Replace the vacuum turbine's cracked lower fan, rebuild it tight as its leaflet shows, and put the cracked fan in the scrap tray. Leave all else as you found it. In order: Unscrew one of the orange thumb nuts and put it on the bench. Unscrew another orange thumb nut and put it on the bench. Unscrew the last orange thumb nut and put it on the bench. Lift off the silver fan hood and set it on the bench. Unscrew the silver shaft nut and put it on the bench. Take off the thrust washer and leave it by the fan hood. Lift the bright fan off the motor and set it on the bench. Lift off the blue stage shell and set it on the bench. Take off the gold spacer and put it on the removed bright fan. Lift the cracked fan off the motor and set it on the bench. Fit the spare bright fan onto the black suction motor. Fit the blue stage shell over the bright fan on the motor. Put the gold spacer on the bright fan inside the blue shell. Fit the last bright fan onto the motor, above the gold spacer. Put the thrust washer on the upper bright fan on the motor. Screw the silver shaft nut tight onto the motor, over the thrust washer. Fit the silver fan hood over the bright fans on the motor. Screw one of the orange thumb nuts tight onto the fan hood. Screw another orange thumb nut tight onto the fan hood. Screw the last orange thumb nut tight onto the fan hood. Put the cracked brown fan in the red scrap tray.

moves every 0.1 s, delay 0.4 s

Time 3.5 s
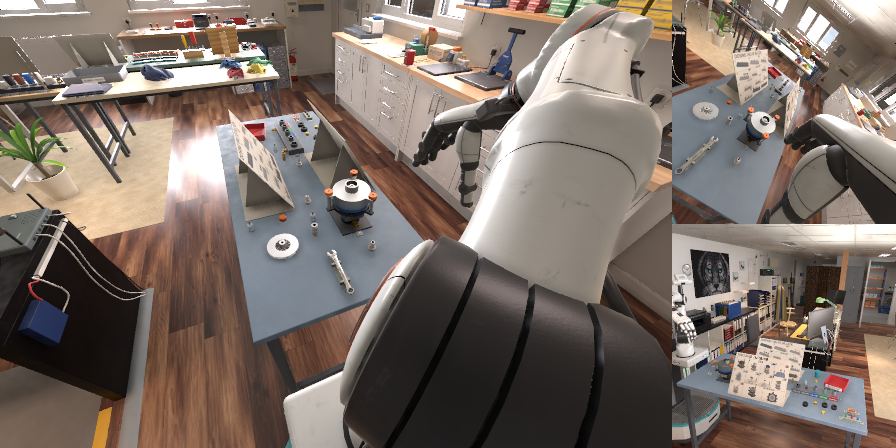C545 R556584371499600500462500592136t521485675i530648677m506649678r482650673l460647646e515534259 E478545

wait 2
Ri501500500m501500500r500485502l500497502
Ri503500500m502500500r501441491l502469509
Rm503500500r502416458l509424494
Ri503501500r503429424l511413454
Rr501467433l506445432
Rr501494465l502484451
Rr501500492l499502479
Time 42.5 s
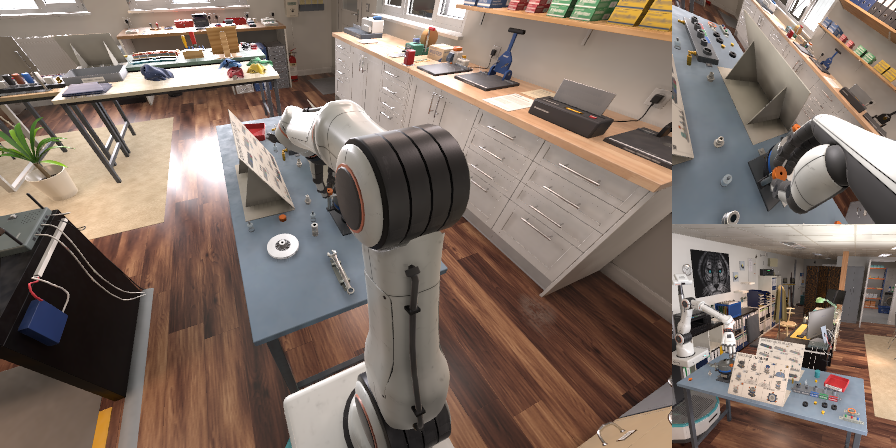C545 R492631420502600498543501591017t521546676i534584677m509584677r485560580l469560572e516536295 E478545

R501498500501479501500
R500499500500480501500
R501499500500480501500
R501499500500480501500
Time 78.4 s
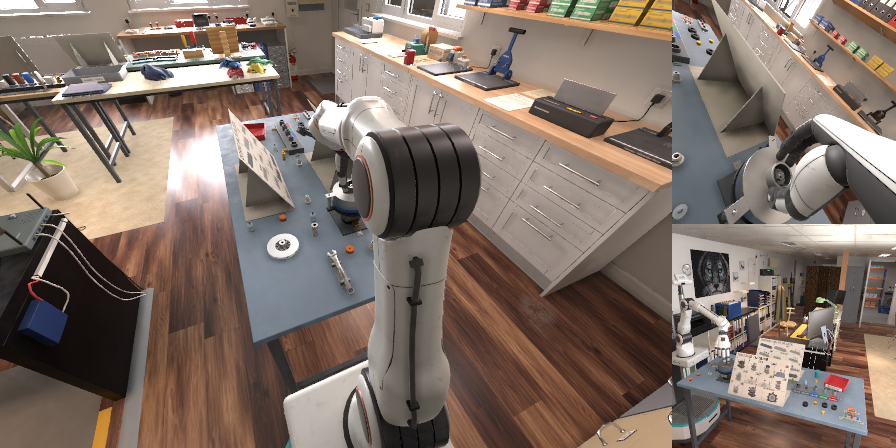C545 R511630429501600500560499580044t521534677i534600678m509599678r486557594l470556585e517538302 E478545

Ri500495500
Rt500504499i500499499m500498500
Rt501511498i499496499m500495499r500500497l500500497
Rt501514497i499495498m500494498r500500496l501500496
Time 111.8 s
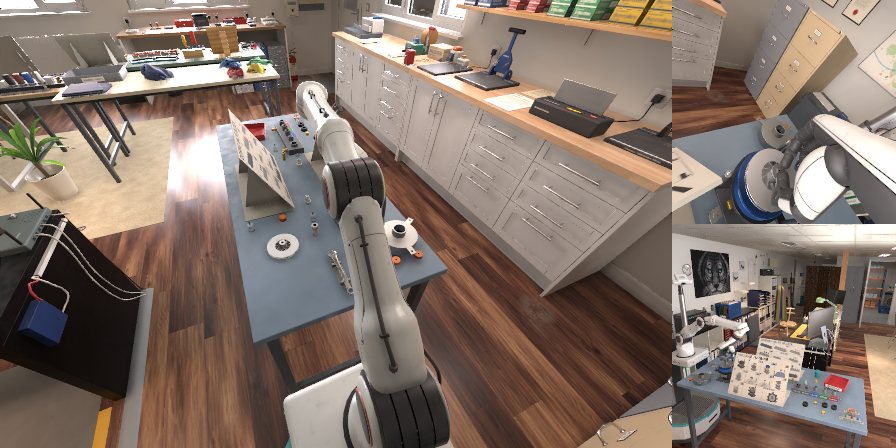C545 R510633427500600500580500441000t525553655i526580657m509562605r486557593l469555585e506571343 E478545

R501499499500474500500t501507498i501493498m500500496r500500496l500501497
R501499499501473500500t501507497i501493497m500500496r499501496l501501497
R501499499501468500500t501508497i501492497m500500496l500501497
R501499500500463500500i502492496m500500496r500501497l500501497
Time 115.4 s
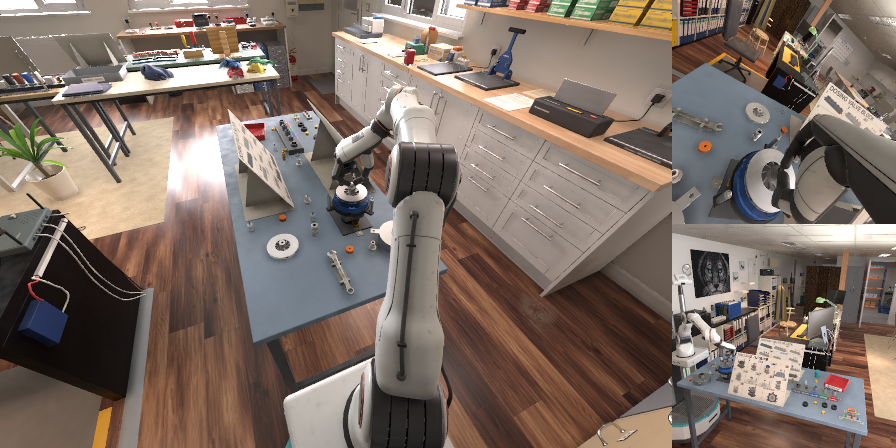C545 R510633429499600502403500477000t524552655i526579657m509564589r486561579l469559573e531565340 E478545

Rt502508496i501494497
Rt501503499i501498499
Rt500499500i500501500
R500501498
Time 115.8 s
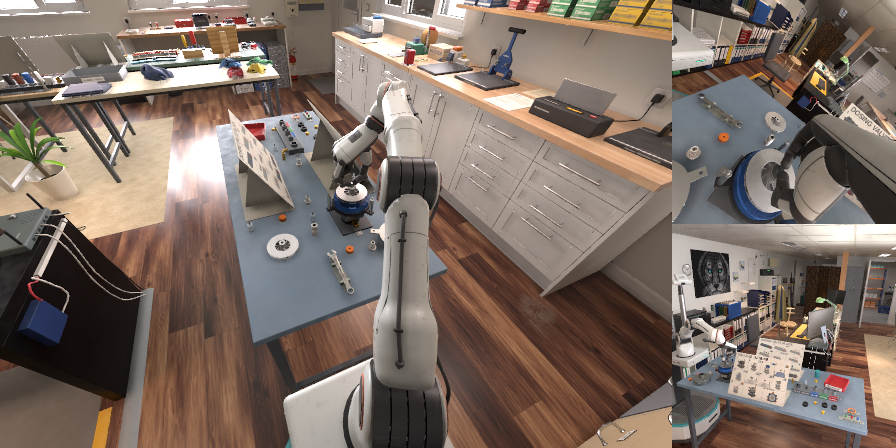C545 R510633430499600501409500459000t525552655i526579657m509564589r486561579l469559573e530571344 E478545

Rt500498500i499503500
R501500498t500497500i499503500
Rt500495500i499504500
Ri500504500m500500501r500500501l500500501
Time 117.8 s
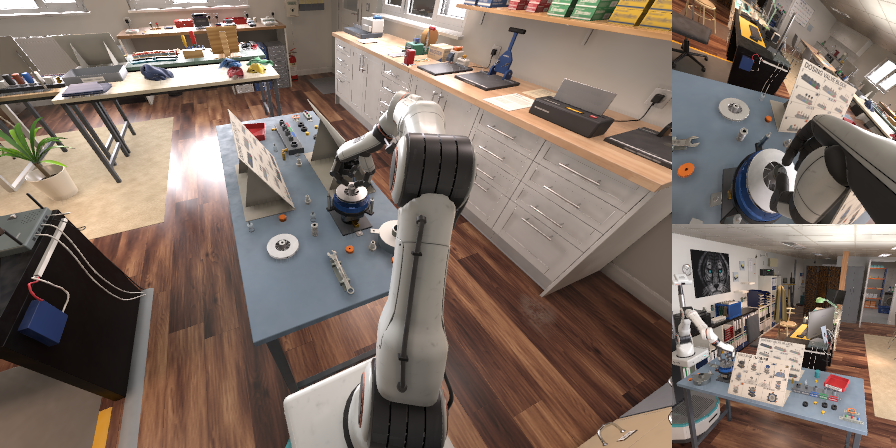C545 R511634429500600498409501542005t525548654i526586657m509562605r486557593l470556584e530546319 E478545

R501498498502525499500
R500498498502525499500
R500498498501523499500
R499498498501521499500
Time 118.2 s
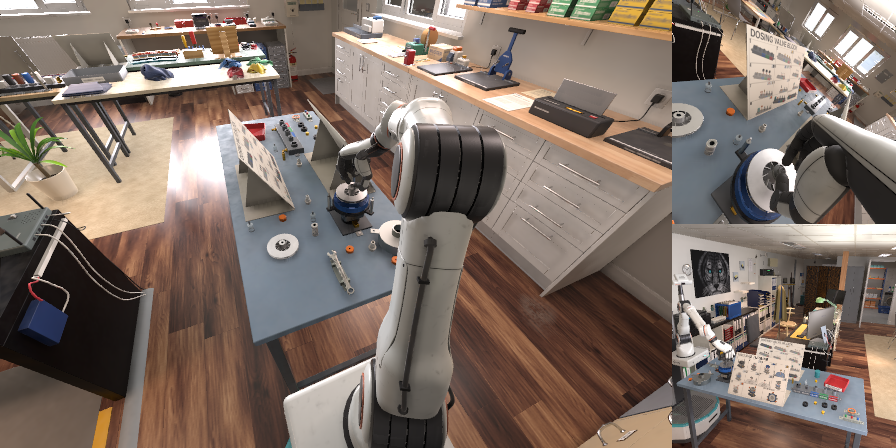C545 R512634429499600499444500583005t525548654i526586657m509562605r486557593l470556584e527539306 E478545

R500498498501521499500
R500498498501521499500
R500499498500520499500
R499499499500521498500
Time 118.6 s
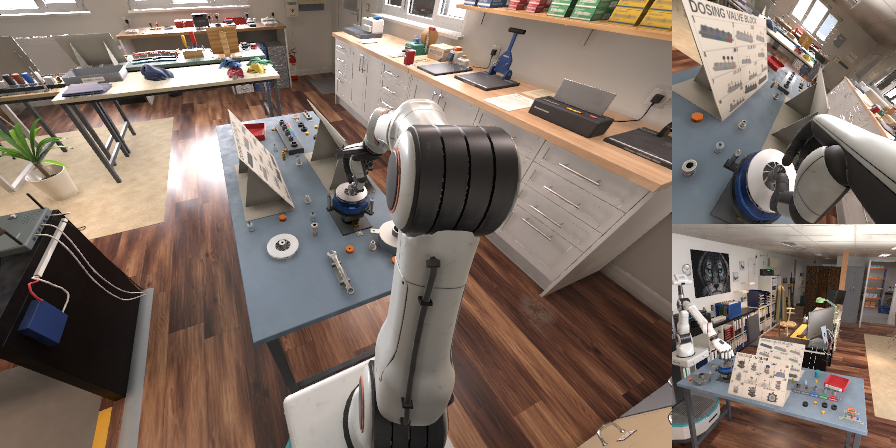C545 R512634429499600499477500597005t525548654i526586657m509562605r486557593l470556584e524537299 E478545

R499498499500522498500
R499498499501523499500
R500498499501524499500
R500499499500525499500
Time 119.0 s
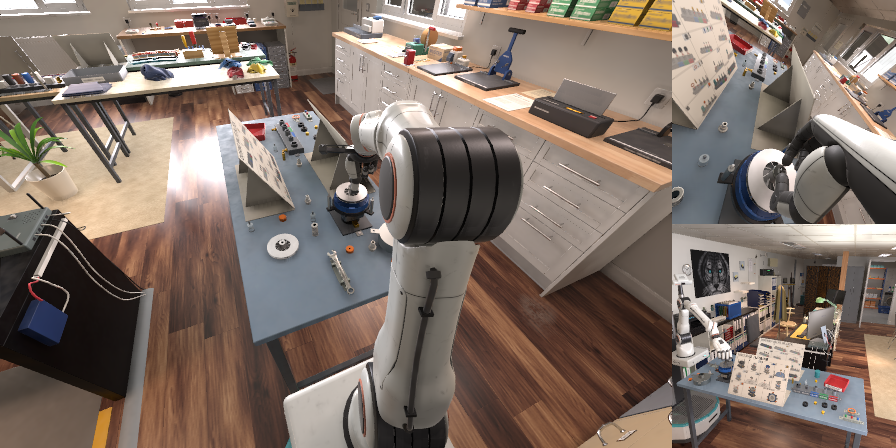C545 R512634428499600499509501600005t525548654i526586657m509562605r486557593l470556584e522536297 E478545

R500499498500532499500
R499499498499541499500
R498499499499545499500
R498500499499544498500
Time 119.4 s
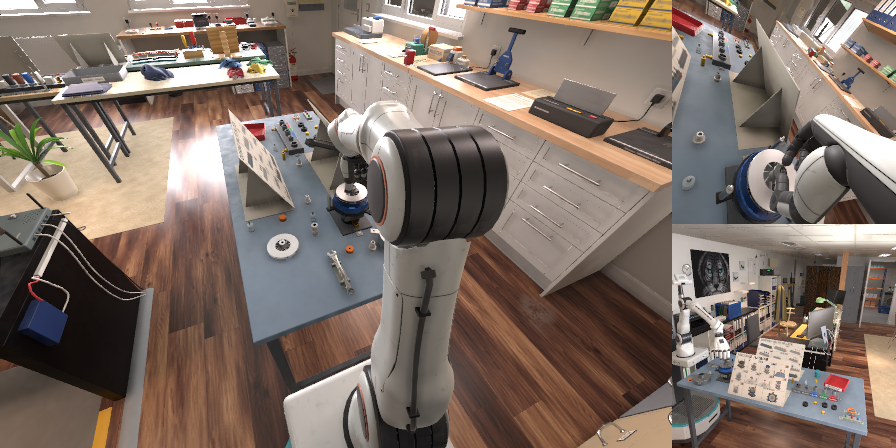C545 R512634428499600500543500590005t525548654i526586657m509562605r486557593l470556584e519537299 E478545

R499500499499543498500
R499500499499542499500
R498501499499542500500
R499501499499539500500
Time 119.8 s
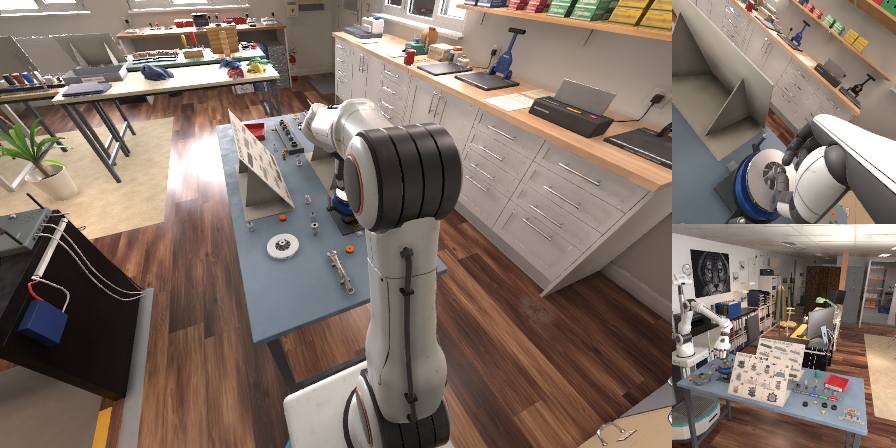C545 R512633427499600501587501549005t525548654i526586657m509562605r486557593l470556584e512543312 E478545

R500501499498533500500
R500501499498529500500
R499501499499527500500
R499501499499523501500
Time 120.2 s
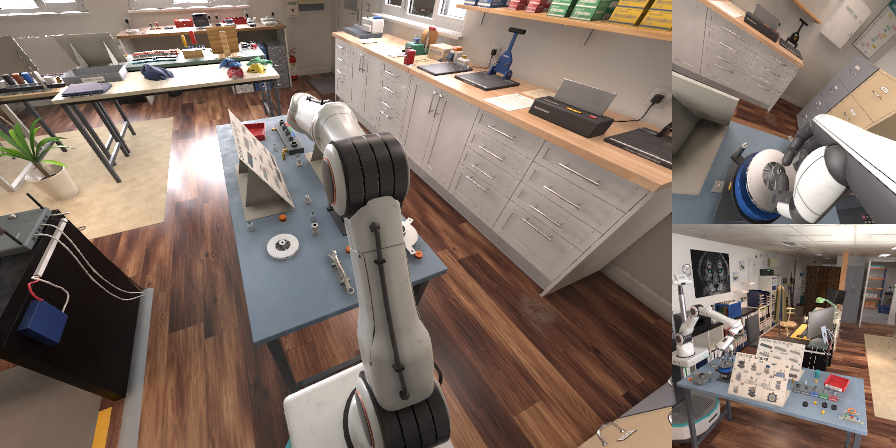C545 R511633427500600501599500488005t525548654i526586657m509562605r486557593l470556584e507556329 E478545

R500501499499513501500
hold
hold
hold
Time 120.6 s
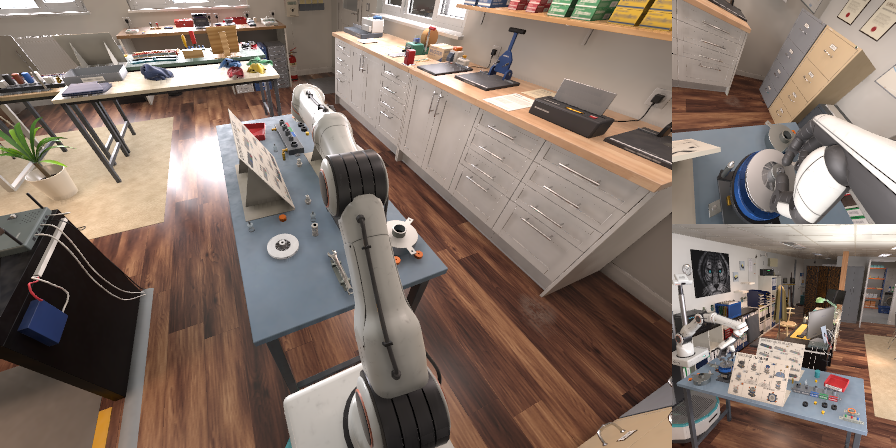C545 R510633427501600500585500447005t525548654i526586657m509562605r486557593l470556584e506569341 E478545

hold
Rt500504500i500496500
Rt500505500i500495500
Ri500495500
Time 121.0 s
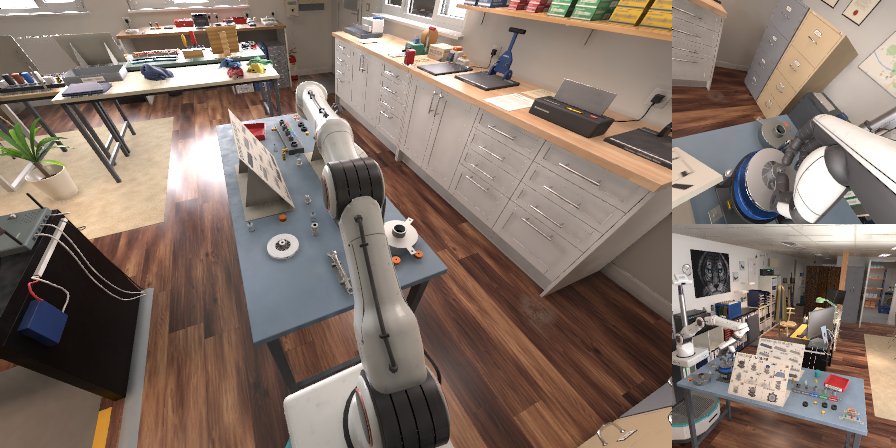C545 R510633427500600499581500441005t525548654i526586657m509562605r486557593l470556584e506571343 E478545

Rt500503500i501494499
Rt500503500i501494499
Rt500498500i500499499
Rt500502498i500497498m500500499r500500499l500500499
Ri500497498m500500496r500501497l500500497
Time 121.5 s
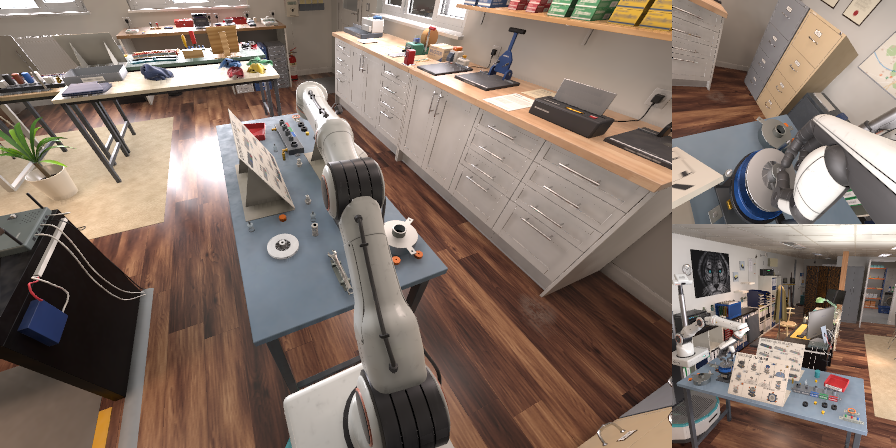C545 R510633427500600499581500441000t525553655i526581657m509562605r486557593l470556584e506571343 E478545

R501500499500497500500t500503499i500496499m500499495r500500496l501500496
R501499499500487500500i501495498m500500495r500500496l501501496
R501499499500477500500t501504498m500500495r500500496l501501497
R501499499501473500500t501505498m500500496r500501496l500501497
R501499500501472500500t501506497i501494497m500500496l500501497
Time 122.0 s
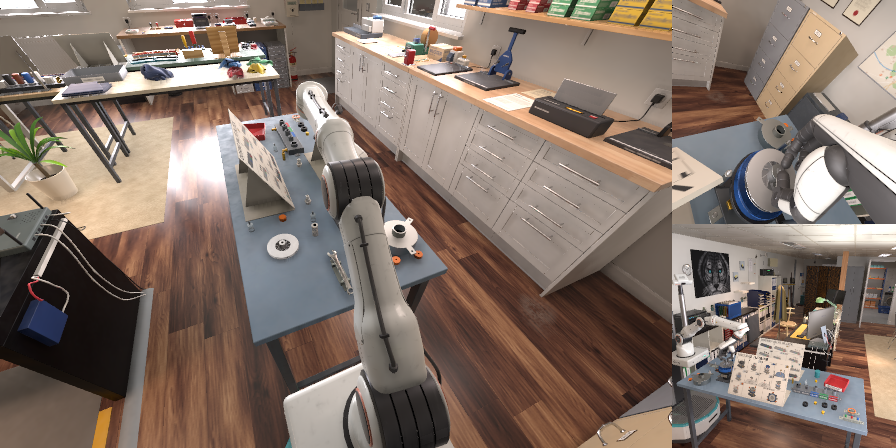C545 R510633427500600499582500442000t524552654i526580656m509562602r486557591l470556582e506570342 E478545

R501499500500467500500i501493497m500500496r500501497l500501497
R501499500500461500500t501507497m500501496r499501497l500501497
R501499500501459500500
R501499500501458500500t502508496i502491496m500501497r500501497l500501498
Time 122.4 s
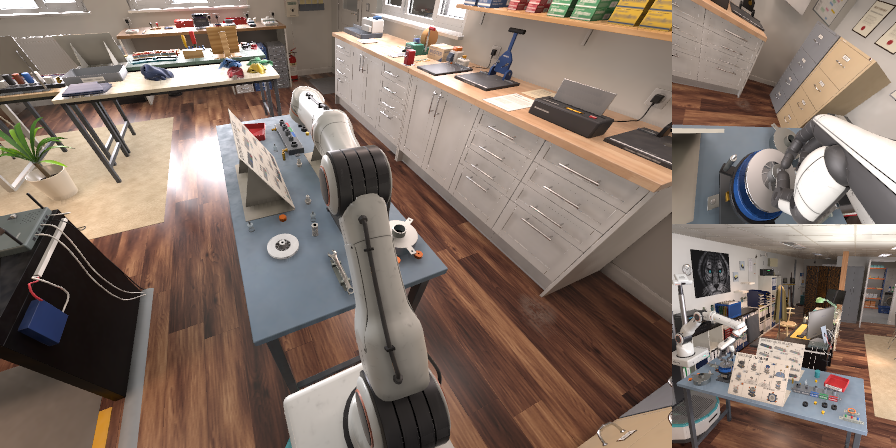C545 R511633427500600499597500477000t524552654i526580657m509562597r486558586l470557577e507558332 E478545

R501499501501457500500
R500499501501456500500m500501497r500501497l500501498
R500499501501455500500
R500499501501460500500r499502498
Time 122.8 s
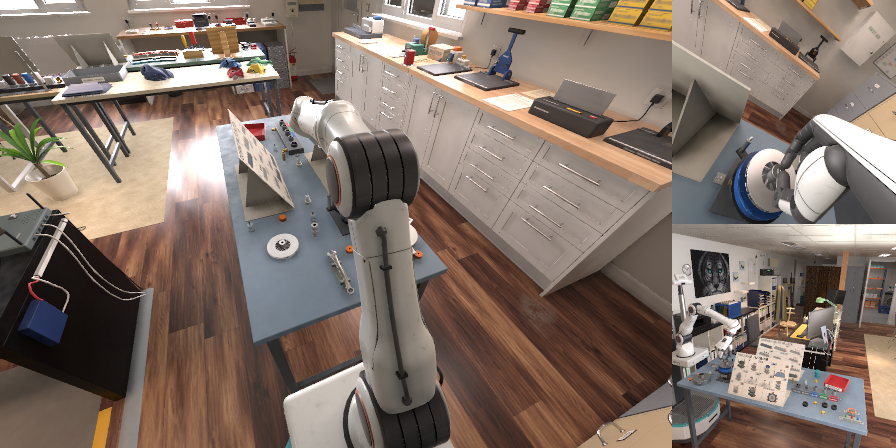C545 R512634427500600499593500538000t524552654i526580657m509563592r486558583l469558574e511544315 E478545

R499499501501469501500
R499499500501475501500
R499499500501477500500
R499499500501477500500
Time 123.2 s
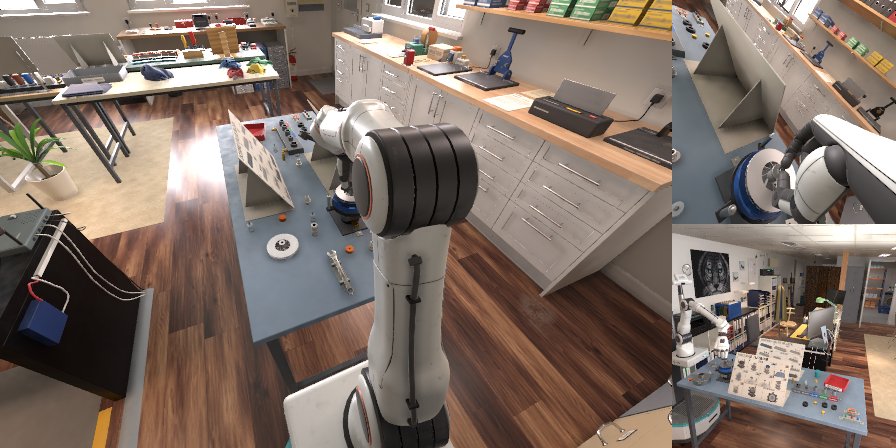C545 R512634428501600499550500587000t524552654i526580657m509564589r486560580l469559573e518537301 E478545

R499499500500478501500
R499499500500479501500
R499500500500480500500
R499500500500480500500
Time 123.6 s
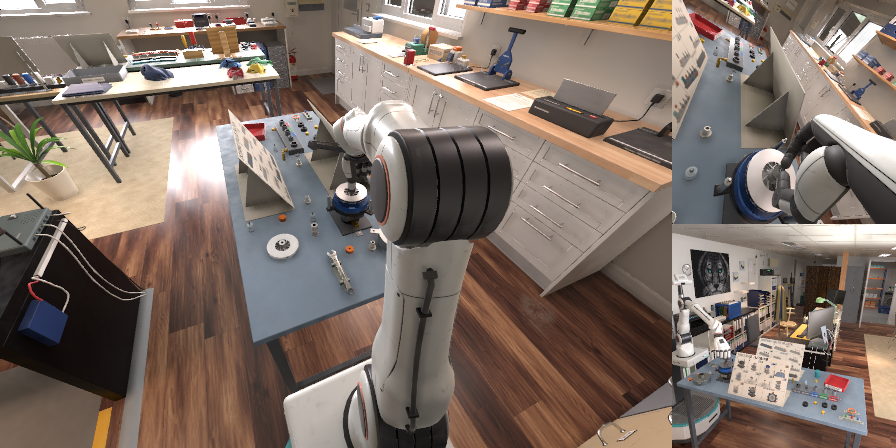C545 R512633428501600500515500599000t524552654i526580657m509564589r485561580l469559572e521536297 E478545

R499500500500480501500
R499500499500479501500
R499500499500477501500
R499500499500476501500
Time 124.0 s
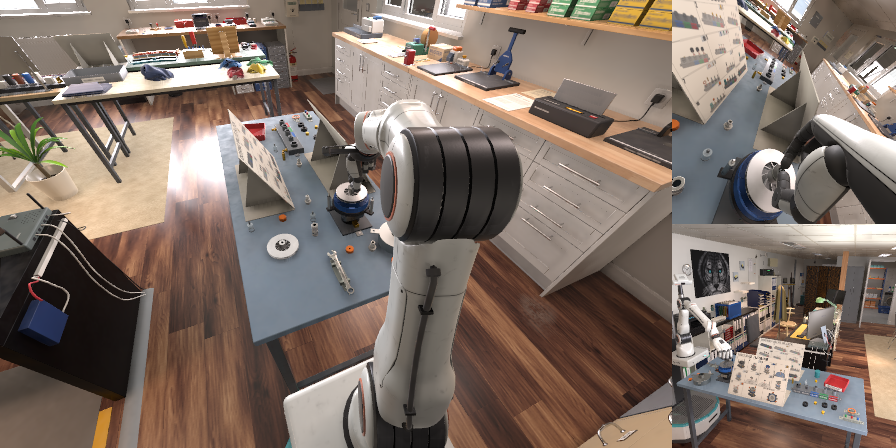C545 R512633429501600500483500598000t524552654i526579657m509564589r485561580l469559572e524537299 E478545

R499500499499475501500
R499500499499473501500
R499501499499468500500
R499501499499463500500
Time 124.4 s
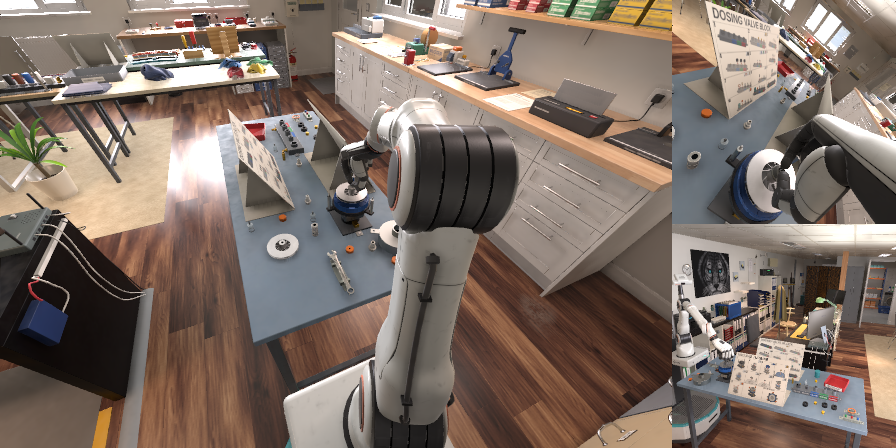C545 R512633429501600501450500587000t524552655i526579657m509564589r485561580l469559572e526539304 E478545

R499501499499462501500
R499501499499460501500
R499501499498459500500
R499501499498460500500
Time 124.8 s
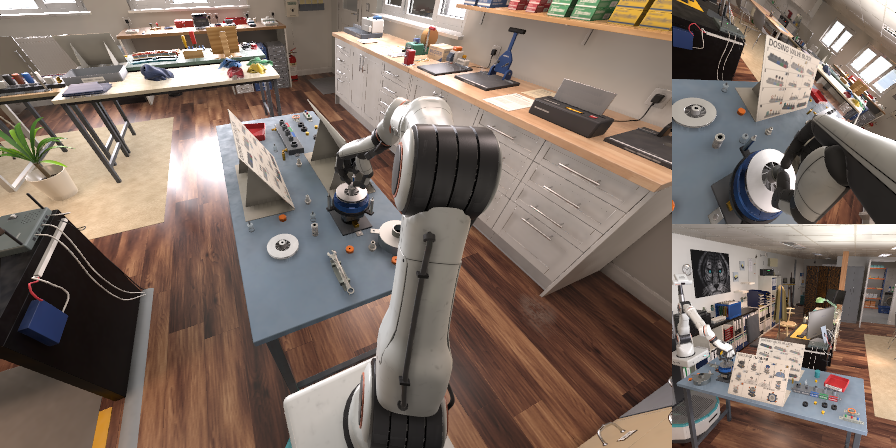C545 R511633429501600501415500553000t524552655i527579657m509564589r485561580l469559572e529545316 E478545

R499501498498464499500t503509496i501493496
R499502498498467499500
R499502498498475499500
hold
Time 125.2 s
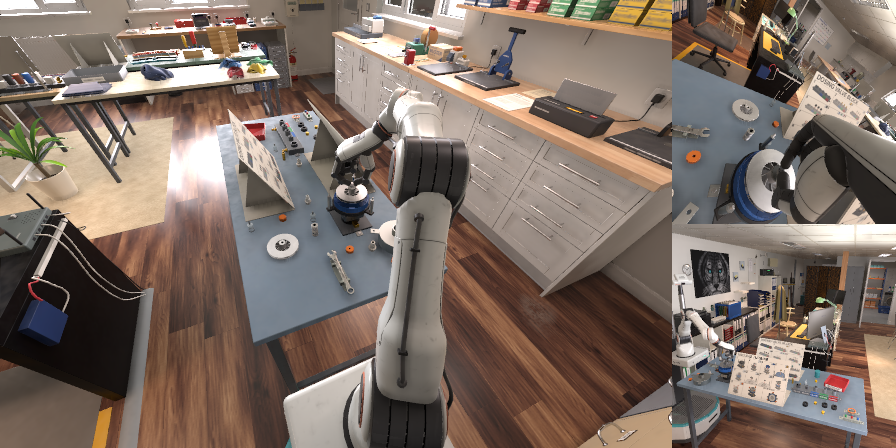C545 R510633429499600502400499494000t524551655i527579657m509564589r485561580l469559572e532558334 E478545

R500501498498498499500
hold
hold
Ri501494497
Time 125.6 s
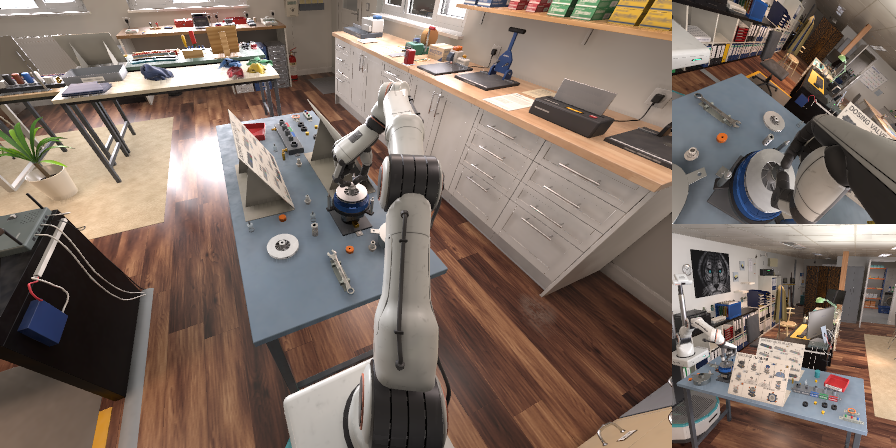C545 R510633429499600502408499460000t525551655i526579656m509564589r485561580l469559572e530570343 E478545

Rt501504499i500497499
Rt500499500i500501500
hold
Rt500498500i500502500
R501500499t500497500i499503500
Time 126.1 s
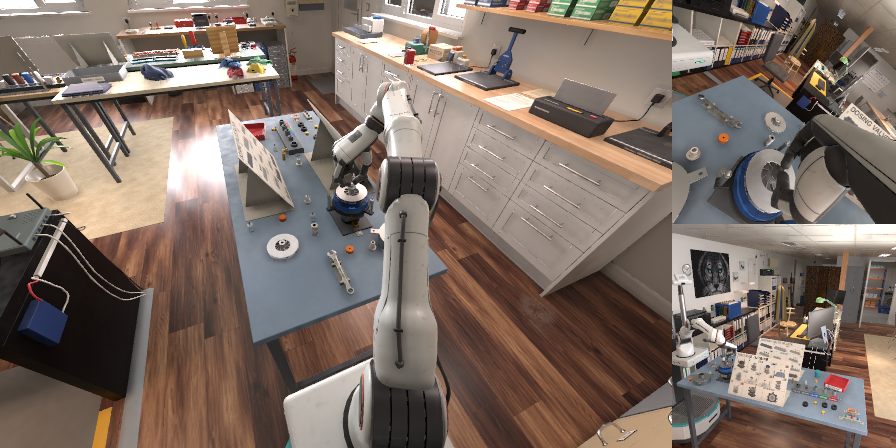C545 R510633429499600500409499460000t525551655i526579656m509564589r485561580l469559572e530571344 E478545

Rt500496500i499504500
Rt500498500i499504500m500499503r500499502l500499502
Rt500501500i500503500m500499508r500499505l501497504
Rt500501500m500499508r500498505l501497508
Rm500500509r500498509l501499505
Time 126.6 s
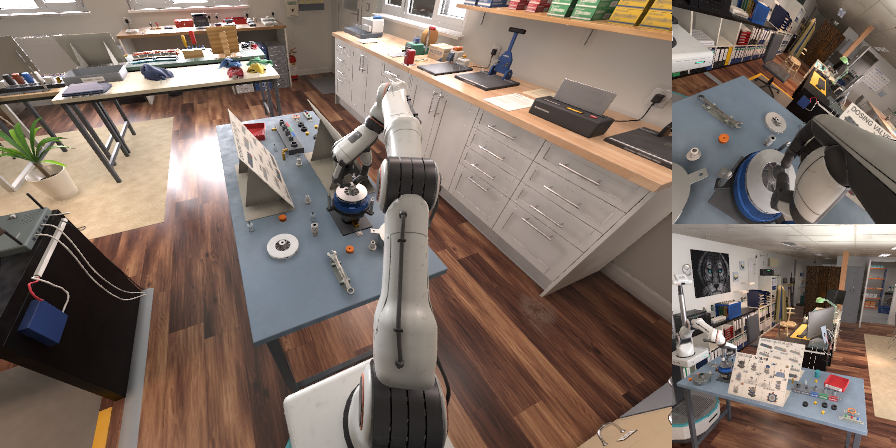C545 R510633429499600500408499460003t524549655i526581656m509564589r485561580l469559572e530571345 E478545

R500499499500508500500m500500503l501500503
R501499499500522500500m500500503r500501505l501500502
R502498499501530500500m500500503r500500503l500500502
R502497499502534500500r500500503l500500502
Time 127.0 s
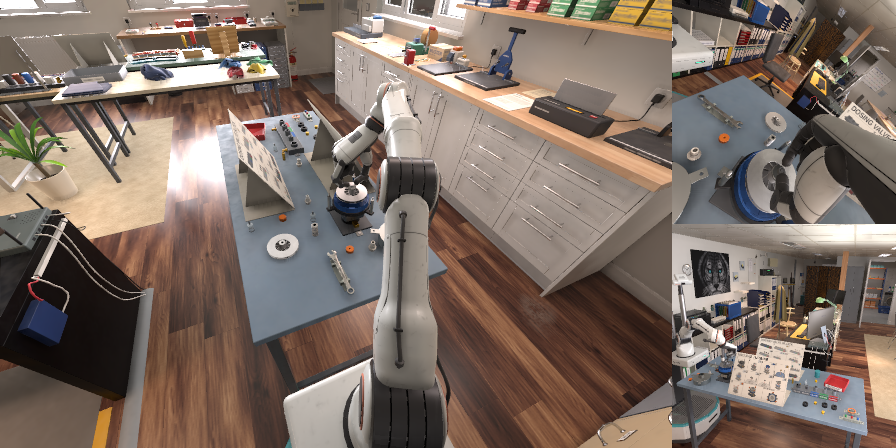C545 R510633429499600500408499460004t524548655i526585656m509562597r486559585l469556578e530571344 E478545

R502497499502538500500m500500503l500500502
R502497499502541500500m500500503r500499502l501500502
R502498498503541500500
R502498498503541500500l501499501
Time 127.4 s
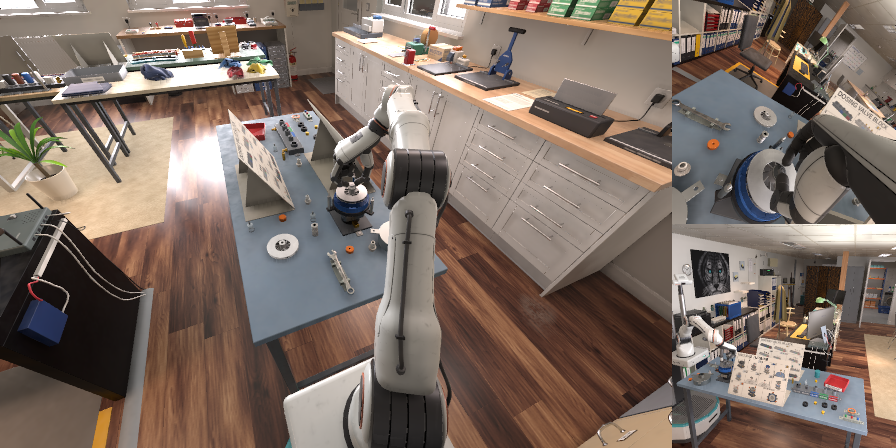C545 R511634429500600499400500492004t524548655i526585656m509562602r486558592l469556581e532559334 E478545

R502497498503539500500l501499501
R502497498503534500500
R500497498503529500500
R500498498502526499500
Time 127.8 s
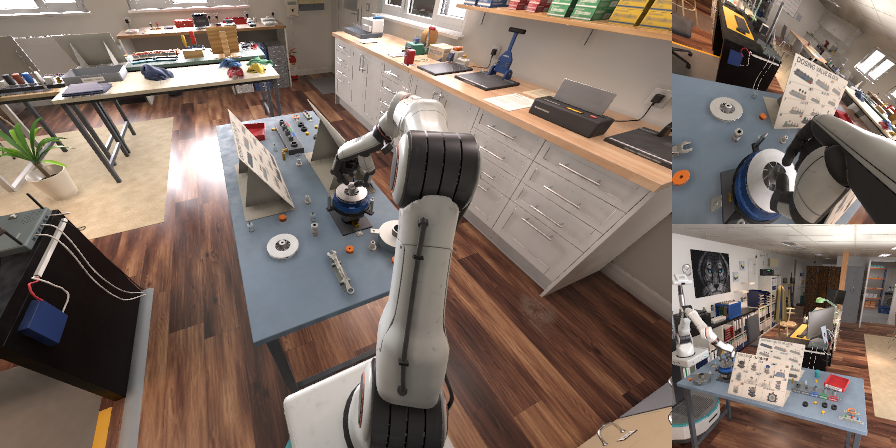C545 R511634429500600498414501551004t524548655i526585656m509562605r486557594l470556583e529545316 E478545

R501498498502525499500
R501498498502523499500
R500498498501522499500
R499498498501521499500
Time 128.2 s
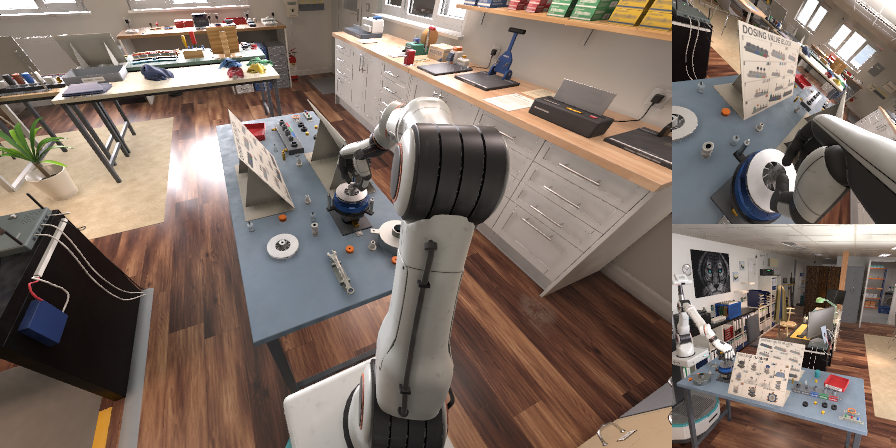C545 R512633429499600499449500586004t524548655i526585656m509562605r486557594l470555584e526539305 E478545

R499498498501520499500
R500498499501520499500
R500498499500521499500
R499498499500522499500
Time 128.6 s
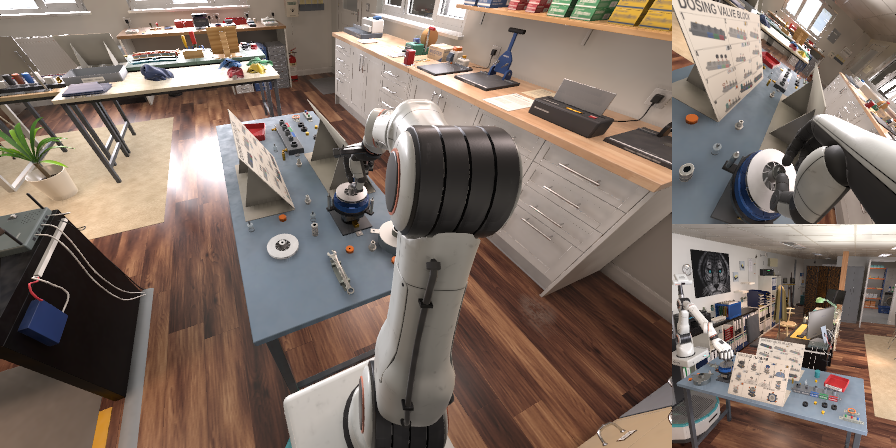C545 R512634428499600499482500598004t524548655i526585656m509562605r486557594l470555584e524537299 E478545

R499498498500523498500
R500499498500523498500
R500498499500523499500
R500499499500529499500
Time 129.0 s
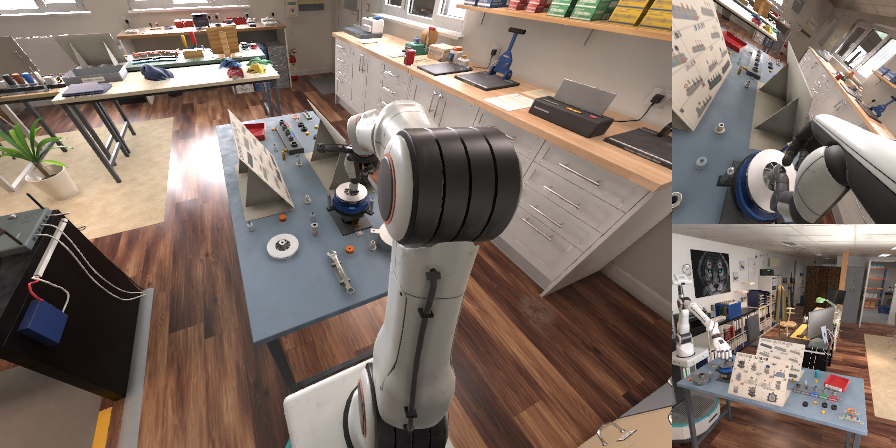C545 R512633428499600500514501599004t524548655i526585656m509562605r486557594l470555584e521536297 E478545

R499499499500538499500
R499499499500543499500
R499499499500544499500
R498500499499544499500
